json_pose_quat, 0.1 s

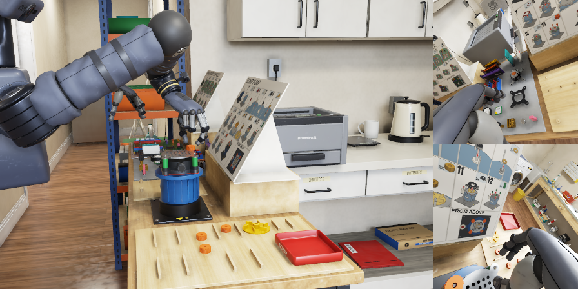R 499 -125 222, 1 -4 -100, 39 -92 4, 34, tips 14 22 124, 24 71 125, 6 72 125, -10 40 66, -21 39 59. L 472 305 240, 0 0 -100, -100 0 0, 96, tips 15 12 123, 21 -106 124, 4 -106 125, -13 -107 122, -28 -104 102. Base. Camera -62 -1149 446, 52 83 -20, 85 -53 -1
{"right": {"position": [0.499, -0.125, 0.222], "rotation": [0.020, 0.980, 0.197, 0.001], "gripper": 0.034, "thumb": [0.014, 0.022, 0.124], "index": [0.024, 0.071, 0.125], "middle": [0.006, 0.072, 0.125], "ring": [-0.010, 0.040, 0.066], "little": [-0.021, 0.039, 0.059]}, "left": {"position": [0.472, 0.305, 0.240], "rotation": [0.000, -0.707, 0.707, 0.001], "gripper": 0.096, "thumb": [0.015, 0.012, 0.123], "index": [0.021, -0.106, 0.124], "middle": [0.004, -0.106, 0.125], "ring": [-0.013, -0.107, 0.122], "little": [-0.028, -0.104, 0.102]}, "base": [0.000, 0.000, 0.000]}

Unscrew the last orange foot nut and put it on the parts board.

{"right": {"position": [0.517, -0.081, 0.223], "rotation": [0.020, 1.000, -0.002, -0.003], "gripper": 0.035, "thumb": [0.015, 0.022, 0.124], "ring": [-0.010, 0.040, 0.065], "little": [-0.021, 0.039, 0.058]}, "left": {"position": [0.471, 0.305, 0.240], "rotation": [0.000, -0.707, 0.707, 0.000]}}
